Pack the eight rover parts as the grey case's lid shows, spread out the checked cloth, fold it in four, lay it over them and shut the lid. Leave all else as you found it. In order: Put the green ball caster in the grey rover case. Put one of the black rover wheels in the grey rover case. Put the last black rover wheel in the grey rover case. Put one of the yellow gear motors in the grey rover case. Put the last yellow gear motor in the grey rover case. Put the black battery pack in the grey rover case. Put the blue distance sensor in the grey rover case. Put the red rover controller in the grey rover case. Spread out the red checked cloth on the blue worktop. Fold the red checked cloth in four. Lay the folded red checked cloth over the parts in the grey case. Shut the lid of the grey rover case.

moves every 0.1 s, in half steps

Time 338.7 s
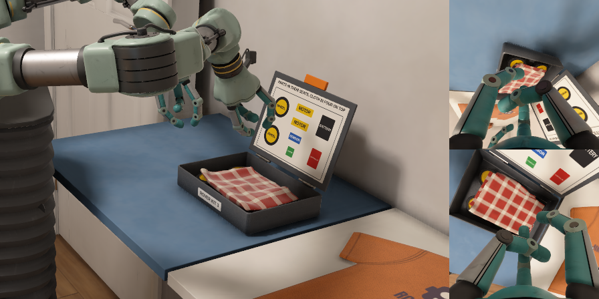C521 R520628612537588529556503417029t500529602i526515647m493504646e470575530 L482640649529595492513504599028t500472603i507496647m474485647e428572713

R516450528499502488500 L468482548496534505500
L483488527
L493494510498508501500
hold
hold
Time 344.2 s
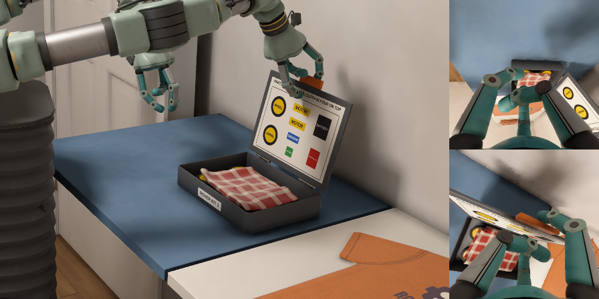C521 R547614644546586522552494415043t500529602i526515647m475514647e472570579 L470636662526595483536507593028t500472603i507496647m474485647e415571729

R430480449502494516500 L426484547496522495500
R426486447503494515500 L427484549496522495500
R421492444507494512500 L430484544499520496500
R416500440508494511500 L440486537499518496500
R413508435513492508500i500499500 L458490524
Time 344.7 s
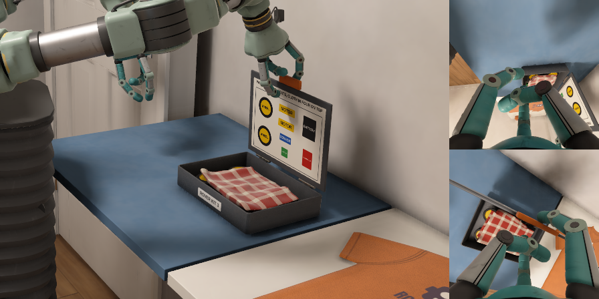C521 R533612635538589526555501417043t500529602i527516647m474515647e473567560 L457634670527594478549507587028t500472603i507496647m474485647e400572740

R413516435516490505500 L477494512500508500500
R413528435520490503500
R417538437521490502500
R421550439523490501500
R424558444525490497500
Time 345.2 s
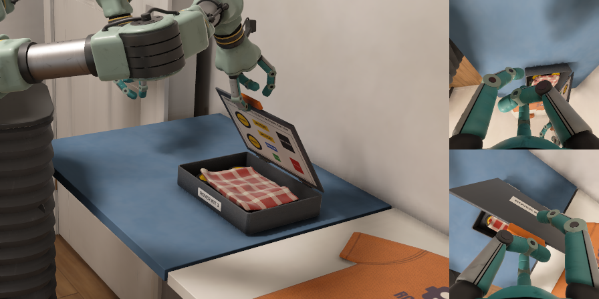C521 R518617624534586538560511421043t500528602i527515647m474515647e471573536 L454633672526594477552507585028t500472603i507496647m474485647e397572742

R429566448525488494500
R433572453525488494500
R438578456525488494500m500501499
R443582460522488493500m501501499
R451586464522488493500m501501498
